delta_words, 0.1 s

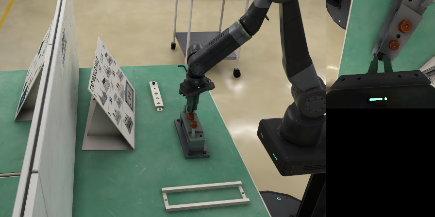R 149 824 1221, 0 100 0, -78 0 -63, 16. Base. Camera 917, 2 56 83, 100 -4 0

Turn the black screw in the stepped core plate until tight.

R right 0 close 16 B500500500
